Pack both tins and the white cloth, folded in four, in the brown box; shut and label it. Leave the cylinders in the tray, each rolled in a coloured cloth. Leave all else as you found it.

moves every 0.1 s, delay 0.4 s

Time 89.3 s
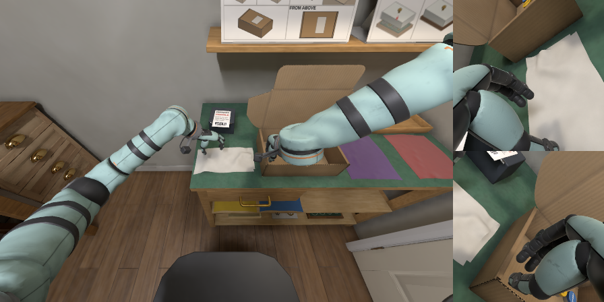C553 R538601322501600500506500600012t513527605i518552605m503552605e587504286 L489620343503600502406503466054t512494605i518427605m503427605e415593286 E500543

R521483493497503500500t500501501i500497501m500496501e530504478 L512511500500513499500
R522484493497503500500t500499500i500501500m500501500e529508478 L510512499500510500500
R522485494497502500500t501508498i499495499m500498499e527507477 L507511499500507500500
R519488495497502500500t500501500i500499500m500499500e522509481 L503510499
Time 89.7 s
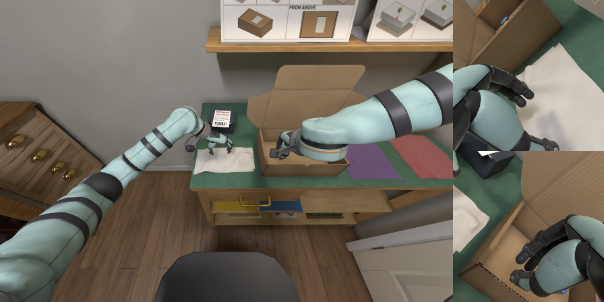C553 R545595319499600497508503600005t513532603i518549604m503550604e599504278 L496624343504600501401504487054t512494605i518427605m503427605e422593289 E500543

R514491496498502500500t501506499i500495499m500496500e516510487 L500507499
R508495498t501511496i500491497m500494499e508507494 L498503499501500500500
R502497499499501499500t500498500i500500501m500499500e502502500
Rt500504499i500497499m500499499 L499499499
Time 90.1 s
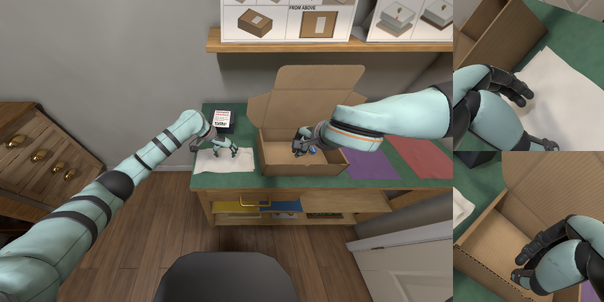C553 R554589317498600493511508599001t513535603i517547605m503549605e611508267 L499630343504600500400504499054t512494605i518427605m503427605e427594290 E500543

Rt500495502i500501501m500502501
Ri500501500
hold
R499499498
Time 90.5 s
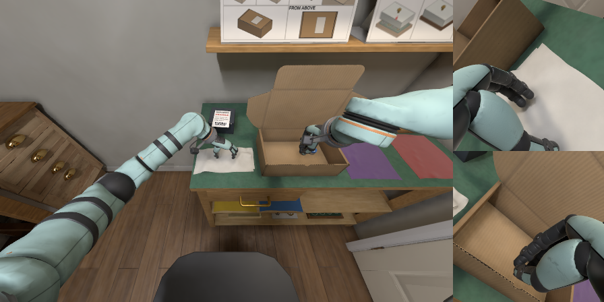C553 R557588317499600491513509599000t513536603i518546605m503546604e614509265 L499631343504600501400504499054t512494605i518427605m503427605e428595289 E500543

R495500497499501503500
R489503495496503507500
R483506491493505512500
R477507488490508518500
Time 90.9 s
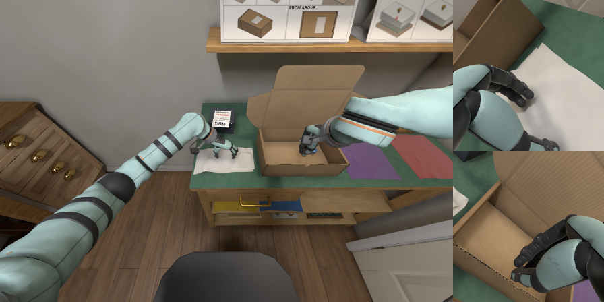C553 R557588316499600491513509599001t513533604i518546605m503546605e614509266 L499631343504600501400504499054t512494605i518427605m503427605e428595289 E500543

R470507485486511523500
R464505483483514527500
R458500482479518532500
R454493484475523536500
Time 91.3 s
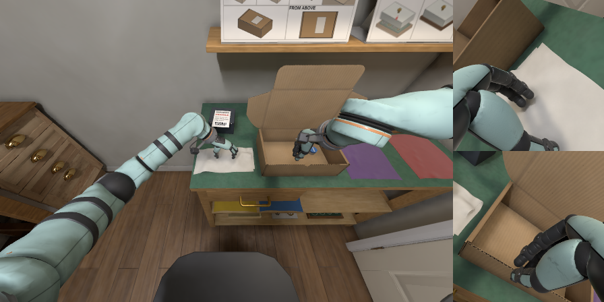C553 R549591313480596482518522596001t513533604i518547605m503547605e614512267 L499631343504600501400504499054t512494605i518427605m503427605e428595289 E500543

R454485488471528539500
R455477495467532541500e508529507
R461470505462535543500e508533506
R471465517458539545500e509534503
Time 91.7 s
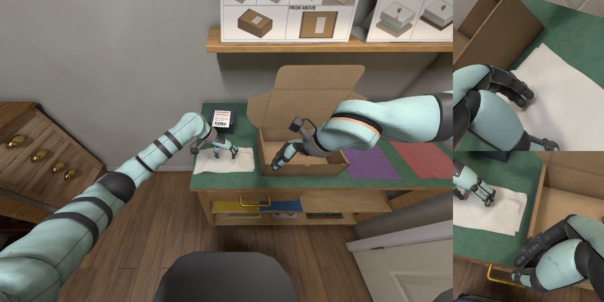C553 R530591305434568468523559577001t513533605i518547605m503547605e615519271 L499631343504600501400504499054t512494605i518427605m503427605e428595289 E500543

R484463530454542545500e509536500
R500467540451543546500
R513473543448543547500
R518479534446538547500
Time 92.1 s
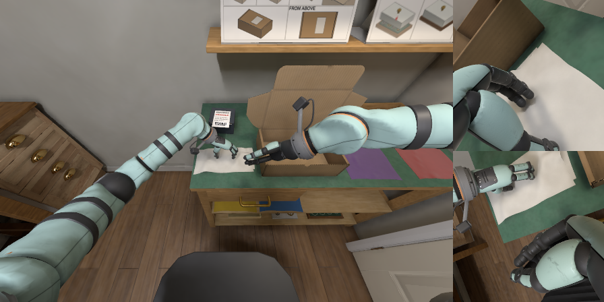C553 R512577309400500496499597522002t513532605i518547605m503547605e618531274 L499631343504600501400504499054t512494605i518427605m503427605e428595289 E500543

R521484522447531547500
R527491516449527546500
R534500512450526545500e508545479
R539507508452525543500e508544474
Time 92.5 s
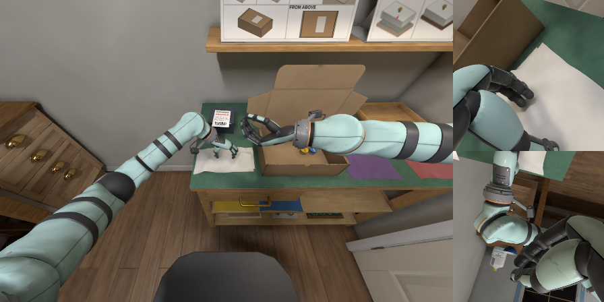C553 R516564328437467570433568472002t513532605i518547605m503547605e623546271 L499631343504600501400504499054t512494605i518427605m503427605e427595289 E500543

R542513503455524541500e506539471
R542518498458524539500e506533469
R541520492461522536500e505528467
R539520487465521532500e504524466
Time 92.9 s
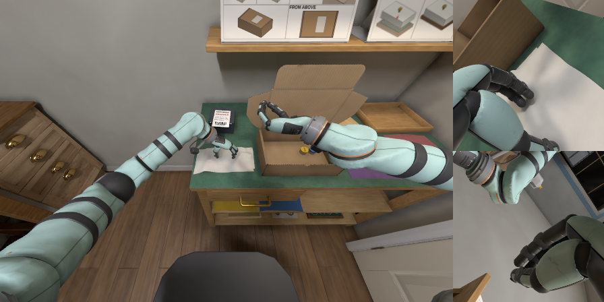C553 R532565335483509598402488484002t513532605i518547605m503547605e627563261 L499631343504600501400504499054t512494605i518427605m503427605e427595289 E500543

R535519484469520528500e503519468
R530517482473518525500e502514471
R525515481476516521500e501511474
R521512482480513517500e500508478
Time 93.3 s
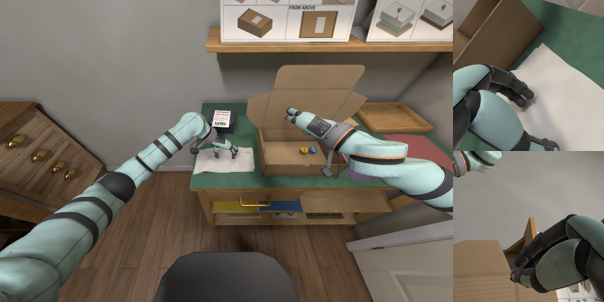C553 R551575332494560580425444536002t513532605i518547605m503547605e630574247 L499631343504600501400504499054t512494605i518427605m503427605e427595289 E500543

R516509485485511513500e500505482
R511506488489508509500e500503487
R507503491493505505500e500501492
R503501495496503502500
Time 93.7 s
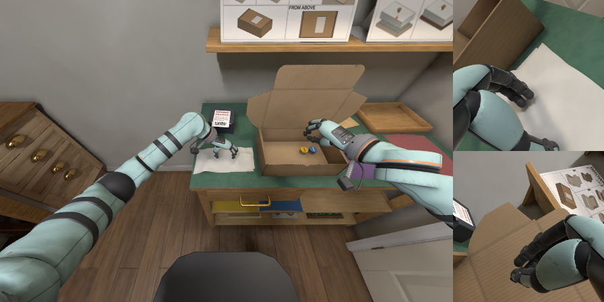C553 R563583324486582556457444571002t513532605i518547605m503547605e631579234 L499631343504600501400504499054t512494605i518427605m503427605e427595290 E500543

hold
hold
hold
hold
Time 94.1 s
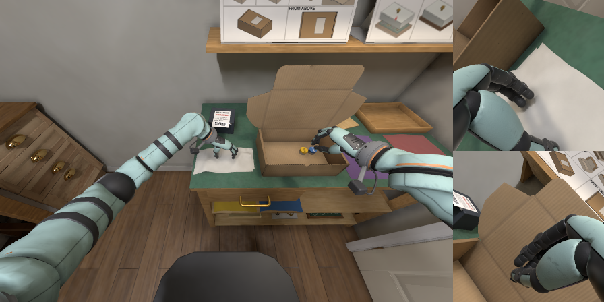C553 R566586321482587547469450581002t513532605i518547605m503547605e631579230 L499631343504600501400504499054t512494605i518427605m503427605e428595290 E500543

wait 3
R498498498
hold
R499498499
hold
hold
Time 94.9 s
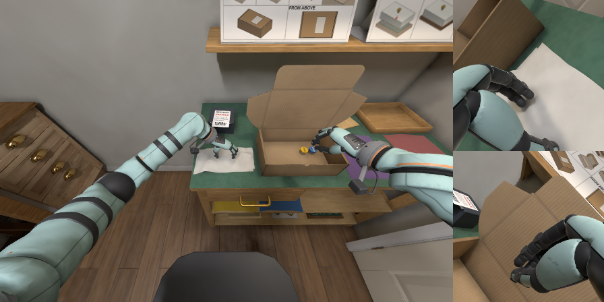C553 R566586320483587547469450581002t513532605i518547605m503547605e631579230 L499631343504600501400504499054t512494605i518427605m503427605e428595290 E500543

L499501499
L499503498
L499502498
hold
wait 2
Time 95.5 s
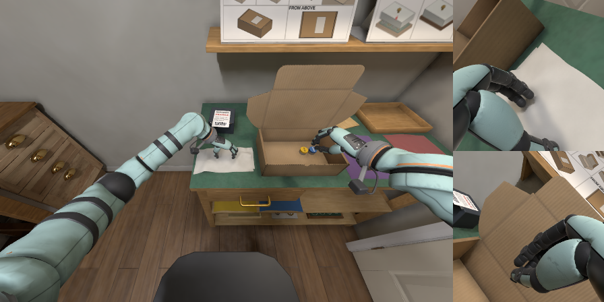C553 R566586320483587547469450581002t513532605i518547605m503547605e631579230 L499632343504600501400504499054t512494605i518427605m503427605e428595289 E500543

hold
hold
L499499499
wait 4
L499500499
L499501499
L499502499
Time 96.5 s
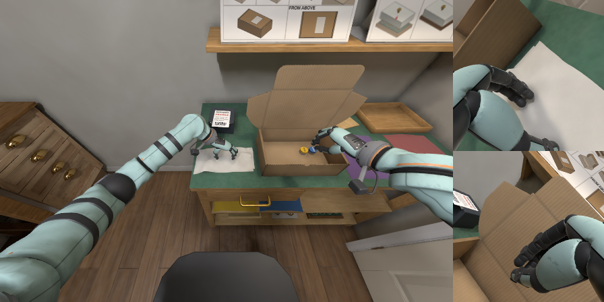C553 R566586320483587547469450581002t513532605i518547605m503547605e631579230 L499633343504600501400504499054t512494605i518427605m503427605e428595289 E500543

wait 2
Lt501500500
L499503499
Lt501499500i500502500m500501500
L498502499t501495500i500504500m500502500
Lt501490500i500507500m500503500
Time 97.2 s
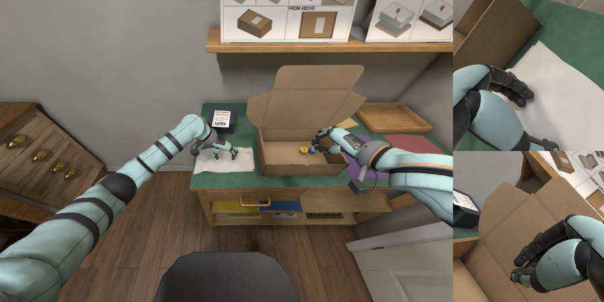C553 R566586321482587547469450581002t513532605i518547605m503547605e631579231 L499633343504600501400504499055t512495604i518427605m503427605e428595290 E500543

Lt501486500i499509500m500505500
Lt501486499
Lt501486499i500506500m500505500
Lt501490499m500504500
Lm500504500
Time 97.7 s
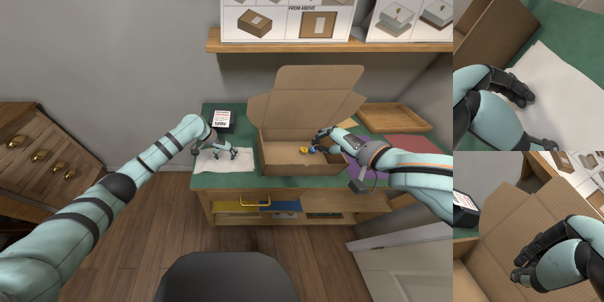C553 R566586321483587547469450581002t513532605i518547605m503547605e631579231 L499633343503600501400503499048t512492604i518433605m503430605e428595290 E500543

L500501499t501496500m500503500
Lt500498500
Lt500501500i500497500m500499500
L500502499t500503500i500496500m500498500
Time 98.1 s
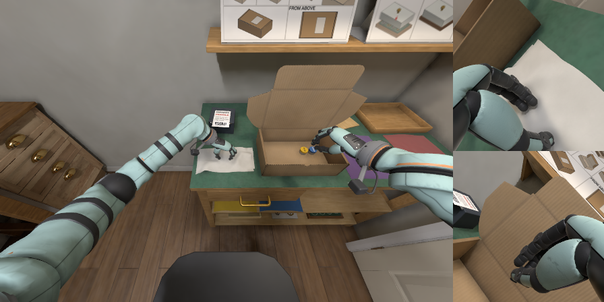C553 R566586321483587547469450581002t513532605i518547605m503547605e631579231 L499633343503600501400504499033t513483604i518439605m503436605e428595289 E500543

Li500496500
Lt500503501
Lt500500501i500501500m500501500
Lt501496500i500503500
Lt500499500i500501500
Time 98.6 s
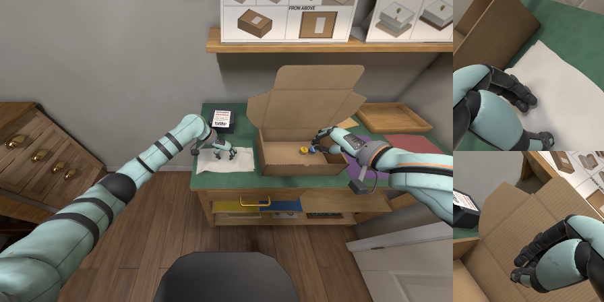C553 R566586321483587547469450581002t513532605i518547605m503547605e631579231 L499633343504600501400504499037t512485604i518436605m503435605e428595290 E500543

Lt500497500i500501500
Lt501490498i500506499m500503499
Lt500499500i500501500m500501500
Lt501492499i500505499m500503499
Lt500503501i500498501m500500501
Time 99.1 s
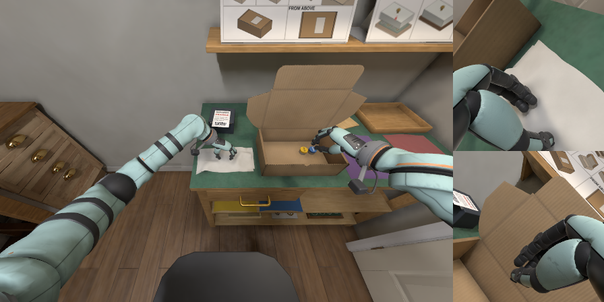C553 R566586321483587547469450581002t513532605i518547605m503547605e631579231 L499633343504600501400504499035t513484604i518437605m503436605e428595290 E500543

Lt500498500i500502500
Lt500501501i500499501m500500501
Lt500498500i500502500m500501500
Lt501490499i500506499m500504499
Lt500497501i500502500m500504500
Lt501493499i500504499m500502499
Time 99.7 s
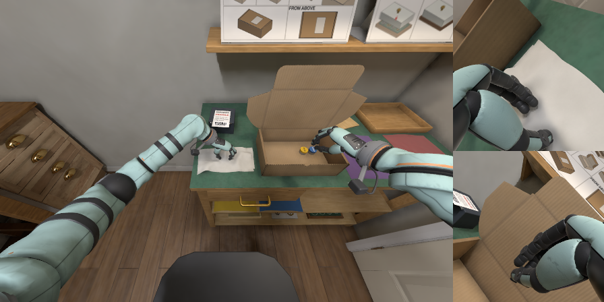C553 R566586321483587547469450581002t513532605i518547605m503547605e631579231 L499633343504600501400504499030t513482604i518441605m503438605e428595290 E500543

Lt501486497i500508498m500505499
Lt502482495i499512497m500506498
Lt500503501i500498501m500500501
Lt500504502i500496502m500499501
L499500498t500500501i500500501m500501501
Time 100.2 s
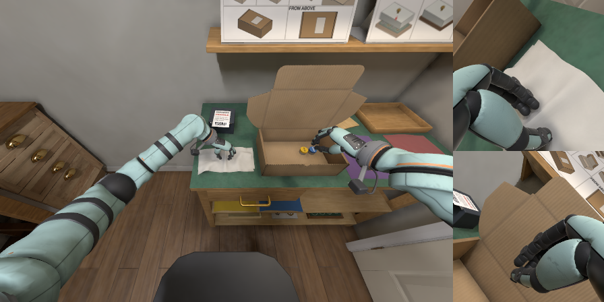C553 R566586321483587547469450581002t513532605i518547605m503547605e631579231 L499633343504600501400504499024t513479604i518445605m504441605e428595290 E500543

L498502499t500494498i500505498m500503499
Lt500496499i500505499
L499503499t500499500i500502500m500502500
Lt500503501i500499501m500500501
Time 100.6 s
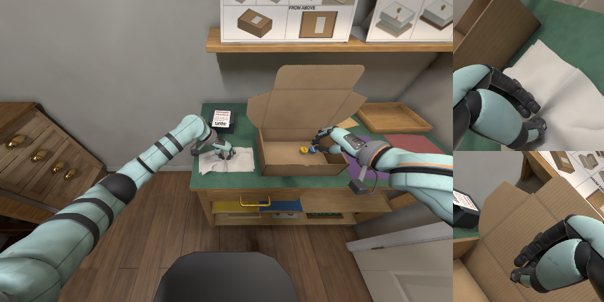C553 R566586320482587547469450581002t513532605i518547605m503547605e631579230 L499633343504600501400504499013t513471603i518448605m504444605e428596289 E500543

Lt500504502i500498501
hold
Li500497501
Lt499505502i500496501m500501501
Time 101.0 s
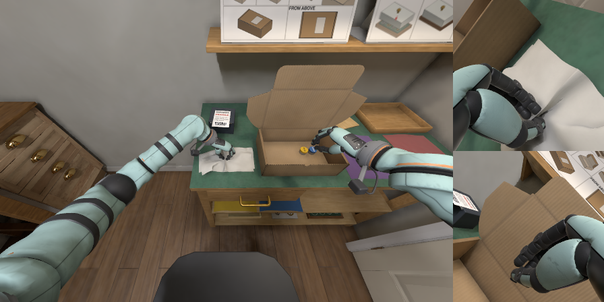C553 R566586321482587547469450581002t513532605i518547605m503547605e631579231 L499634343504600501400504499006t513468603i517452604m504447605e428596289 E500543

Lt500502501i500499500m500500501
Lt500498500i500503500m500502500
Lt500495499i500505499m500502499
Lt500494498i500505499
L499502499t501488496i500508497m500505498
Lt501488495i500509496
L498502499t502486494i499510495m500505498
Lt502486494i499511496
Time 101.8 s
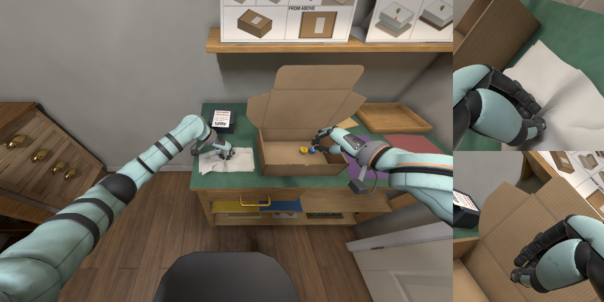C553 R566586321483587547469450581002t513532605i518547605m503547605e631579231 L499633343504600501400504499004t513467603i517453604m504448605e428596289 E500543

hold
L499503499
Lt502485494m500504499
L498503499i499512495
hold
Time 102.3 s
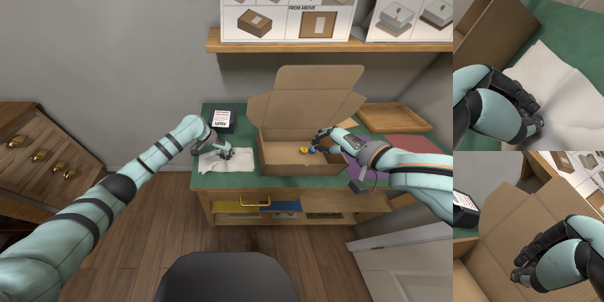C553 R566586321483587547469450581002t513532605i518547605m503547605e631579231 L499634343505600501400505499000t513465602i518453604m503452603e428596289 E500543

Lt502484493
Li499513495m501504498
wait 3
L498503500
hold
L498501500
L498498500
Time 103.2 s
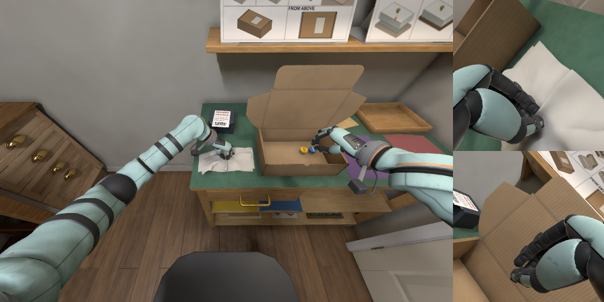C553 R566586321483587547469450581002t513532605i518547605m503547605e631579231 L499633343505600501400505499000t512465603i516454605m504453603e428596289 E500543

L498494499
L499489499m500504499
L500487498500500500500
L500487498
L499488499t503483493i500513495
L499488499499500500500
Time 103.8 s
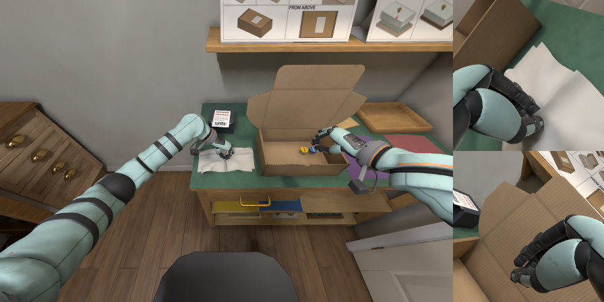C553 R566586320483587546469450581002t513532605i518547605m503547605e631579230 L499631343504600501400504499000t512465603i516454605m504453603e427595289 E500543

L500490499
L500493499t503482492i501514494m500504498
L499495499
hold
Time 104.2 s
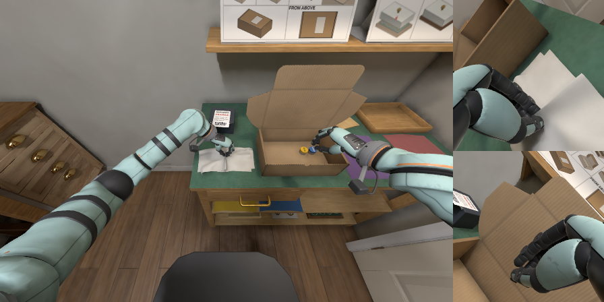C553 R566586320482587547469450581002t513532605i518547605m503547605e631579230 L499626343504600500400504499000t512465603i515454605m504453604e427593291 E500543

hold
hold
L499501499
L499504499
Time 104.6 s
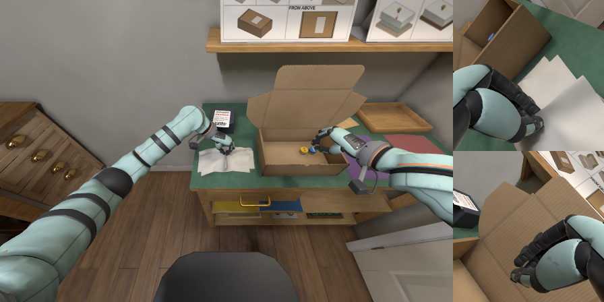C553 R566586320483587547469450581002t513532605i518547605m503547605e631579230 L499625343504600500400504499000t512465603i516454605m504453604e426592291 E500543

L499507500
L499509500
L498509500
L498509500
L499508499
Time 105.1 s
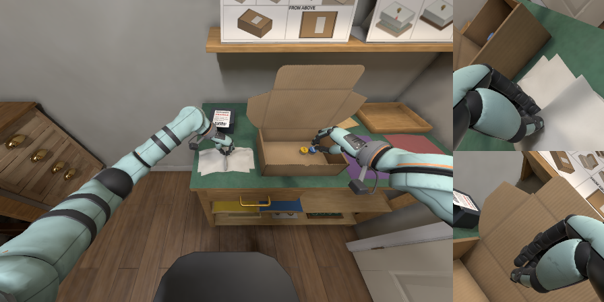C553 R566586320483587547469450581002t513532605i518547605m503547605e631579230 L499626343504600500400504499000t512465603i516454605m504453604e427593291 E500543

L499507499
L498506500
L498504500
hold
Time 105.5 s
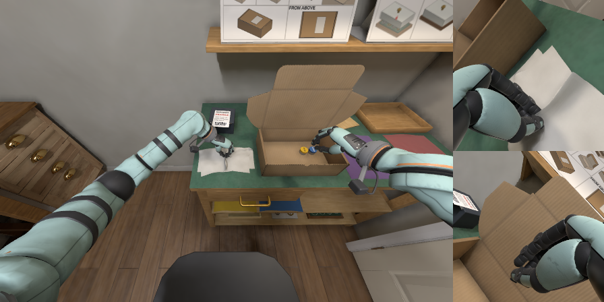C553 R566586320483587547469450581002t513532605i518547605m503547605e631579230 L499631343504600499400504499000t512465603i516454605m504453604e428594290 E500543

Lm500505498
hold
hold
hold
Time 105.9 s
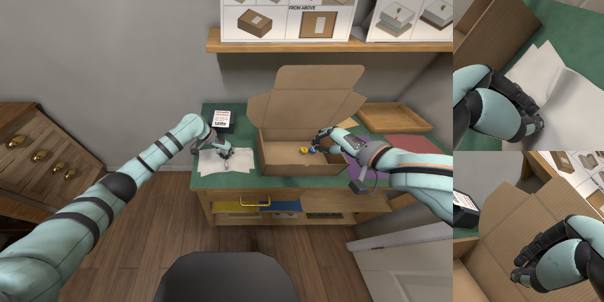C553 R566586320483587547469450581002t513532605i518547605m503547605e631579230 L498633344504600500400504499000t512465603i516454605m504453604e428595290 E500543

hold
L499500499
hold
Lt503484493i501513495m500504498
Lt502492497i501507497m500501499
Lt501504500i501498500m500496501
Lt499507501i499494500m500495501
Lt500508501m499495501
Lt500509502i500494501m500497501
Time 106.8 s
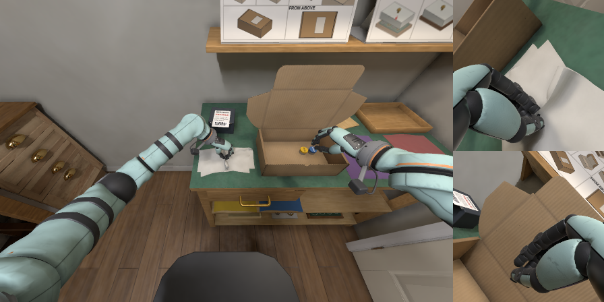C553 R566586320483587547469450581002t513532605i518547605m503547605e631579230 L499633344504600500400504499000t513465603i518454605m504454604e428595290 E500543

Lt500512502i500492501m500496501
Lt500512501i500493500
Lt500512501i500494500m500497500
Lt500510501i500499500
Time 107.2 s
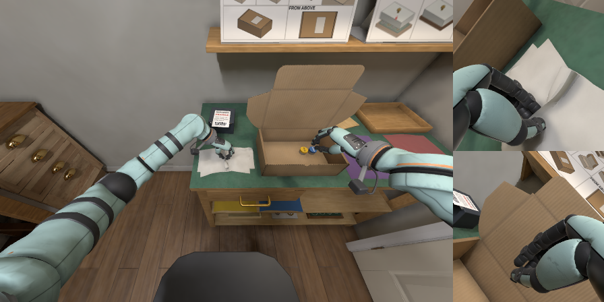C553 R566586320483587547469450581002t513532605i518547605m503547605e631579230 L499633344504600500400504499007t513469603i517450605m503449605e428595290 E500543

Lt500512501i500499500m500496500
Lm500497500
Lt500514501i500497500m500495500
L498500499m500497500
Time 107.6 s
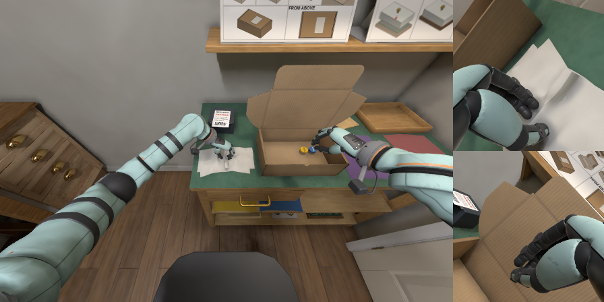C553 R566586321482587547469450581002t513532605i518547605m503547605e631579231 L499633344504600500400504499019t513476604i518443605m504446605e428595290 E500543

Lt500514500i500495500m500495500
hold
hold
Lt500506501i500499500
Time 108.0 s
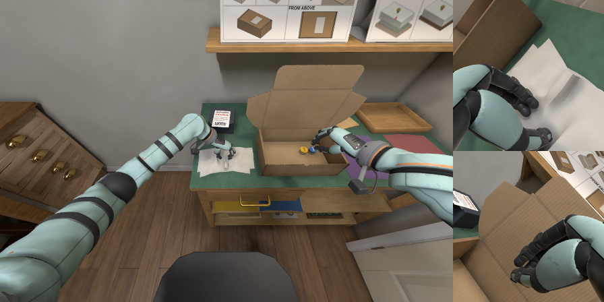C553 R566586321482587547469450581002t513532605i518547605m503547605e631579231 L499633344504600500400504499029t513483604i518441605m504441605e428595290 E500543

Lt500507500i500497500m500497500
Lt500506501
L498500499t500508500i500495500m500495500
hold
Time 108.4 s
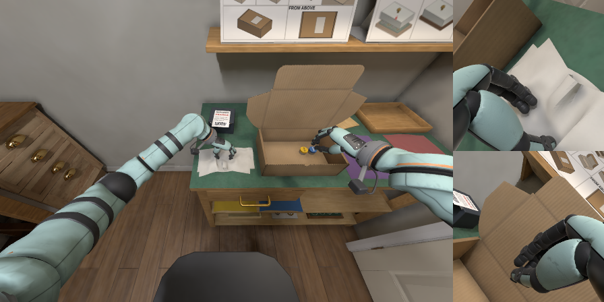C553 R566586321482587547469450581002t513532605i518547605m503547605e631579230 L499633344504600500400504499039t513490604i518438605m504438605e428595290 E500543

Lt500508499i500495500m500494500
Li500496500m500496500
Lt501508499i500494500m500495500
Li500496500m500496500
L499500499
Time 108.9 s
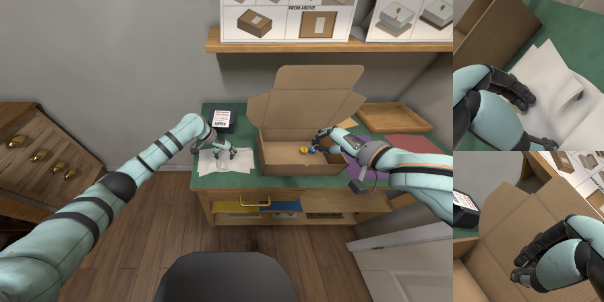C553 R566586321482587547469450581002t513532605i518547605m503547605e631579230 L498633344504600500400504499048t513494604i518433605m504433605e428595290 E500543

Lt500502500
Lt500496501i500503500m500502500
Lt500490501i500506500m500504500
Lt500485501i500509500m500505500
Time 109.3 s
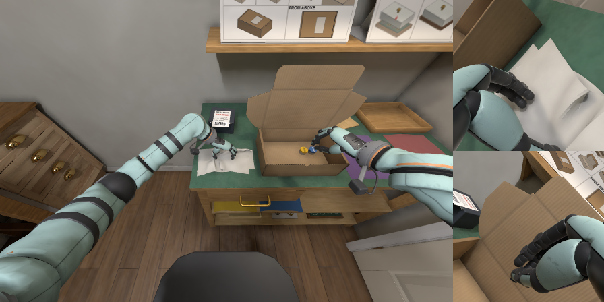C553 R566586320482587547469450581002t513532605i518547605m503547605e631579230 L498633344504600500400504499060t513500604i518427605m504427605e428595290 E500543

L498497500500499499500m500505499
L498491500500497499500t500489500
L495486499501494499500t500496500i500501500
L491484499501491500500t500503500i500496500m500498501
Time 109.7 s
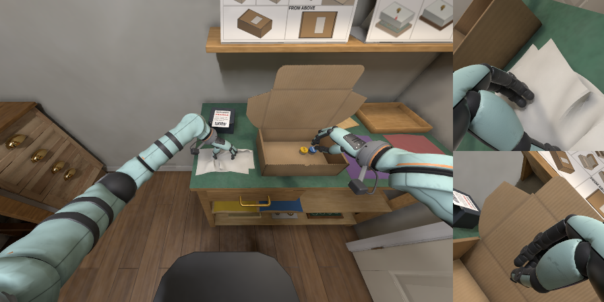C553 R566586321483587547469450581002t513532605i518547605m503547605e631579231 L498633344503600500400503499055t513498604i518431605m504429605e428595290 E500543

L488485500500488500500t500507500i500493500m500496501
L486488501500486499500t500507500i500492500m500495501
L486491501500485499500i500495500m500497500
L487492501500486500500i500498500
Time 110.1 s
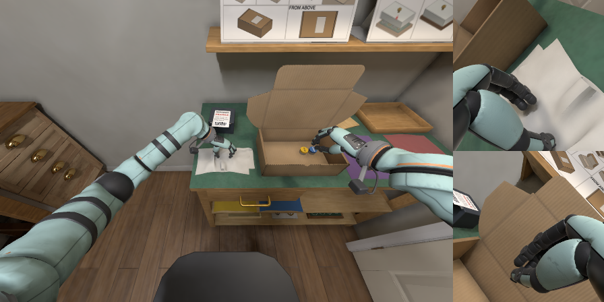C553 R566586320482587546469450581002t513532605i518547605m503547605e631579230 L497629344504600501400504492039t513486605i518436605m504433604e424594289 E500543

L487491501500486500500
L486491501500485500500
L487491501500486500500t500497500i500502500m500501500
L488492501500487500500t500493500i500505500m500503500
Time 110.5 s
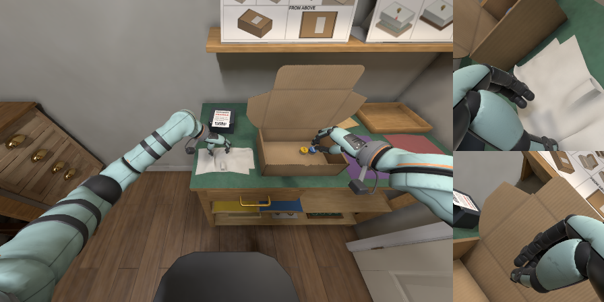C553 R566586320482587547469450581002t513532605i518547605m503547605e631579230 L491625345504600502405504471052t513493605i518428605m503428605e417594287 E500543

L489493500499489500500t500499500i500501500m500501500
L492494500499492500500
L495496500500495500500
hold
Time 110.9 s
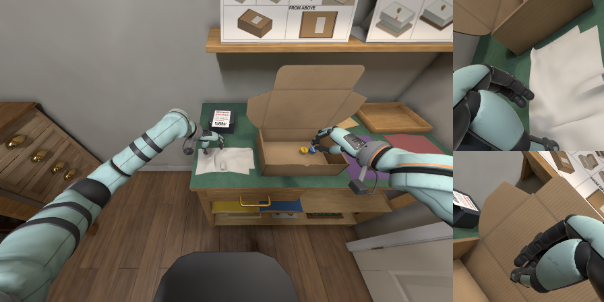C553 R566586320482587547469450581002t513532605i518547605m503547605e631579230 L486621345504600502413504451051t513492605i518429605m503429605e412594285 E500543

hold
hold
L498499500500497500500
L497500501500493500500t500499500i500501500m500501500
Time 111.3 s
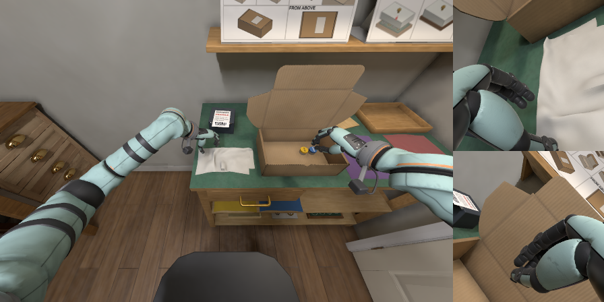C553 R566586320483587547469450581002t513532605i518547605m503547605e631579230 L483620346503600502419504441049t513491605i518430605m504430605e410593284 E500543

L496501502500489500500t500496500i500503500m500502500
L495501503500487500500t500499500i500502500
L494501503500486500500t500497500i500502500
L494501503500486500500t501491499i500506499m500504499
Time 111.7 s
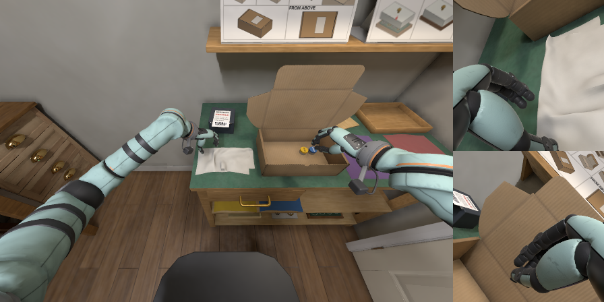C553 R566586320483587547469450581002t513532605i518547605m503547605e631579230 L483620346503600502422504437049t513492605i518430605m504430605e410594284 E500543

L495501503500486500500t500499500i500501500m500501500
L495501503500486500500t500494499i500505500m500503500
L495501503500486500500t499503500i500499500m500501500
L494501503500485501500t500501500i500501500m500502500
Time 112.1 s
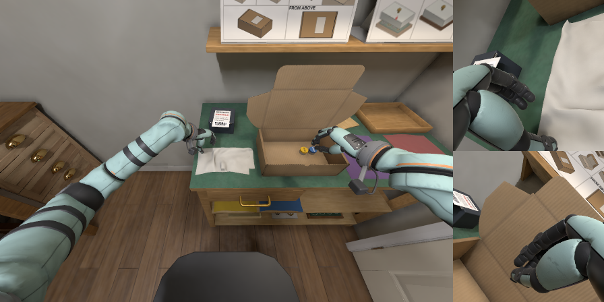C553 R566586320483587547469450581002t513532605i518547605m503547605e631579230 L480621348503600502437503422043t513488605i518433605m504432605e410595283 E500543

L494501503500485501500i500499500
L495501503500486500500t500499500i500501500m500502500
L495502503500486500500t500496500i500502500m500501500
L494504503500486500500t500498500m500502500
